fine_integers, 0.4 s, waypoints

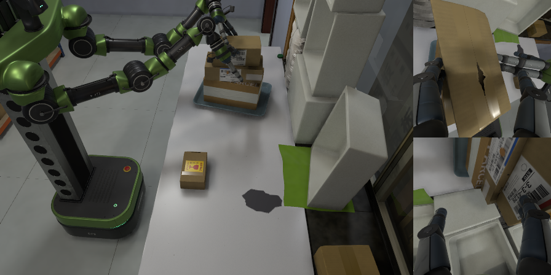R 809 165 1046, 56 35 -75, -20 94 29, 126, tips 0 -75 146, 12 73 148, -12 74 147. L 772 298 1097, 54 -44 -72, -26 -90 36, 126, tips 0 75 145, 12 -74 147, -12 -74 147. Camera 777 -1038 1845, -6 68 -73, 100 8 -1
80911,16475,104636,-1335,24639,4479,12610,0,-7487,14558,1151,7332,14766,-1152,7447,14652,77181,29801,109679,25597,-1972,8502,12610,0,7517,14544,1151,-7399,14673,-1152,-7354,14683

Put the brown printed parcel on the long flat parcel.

80433,17781,104026,-1417,24624,4576,12610,0,-7483,14560,1151,9432,13566,-1151,9996,13112,77098,28899,109053,25254,-2237,8367,11813,0,7520,14542,1151,-4816,15330,-1151,-4621,15321
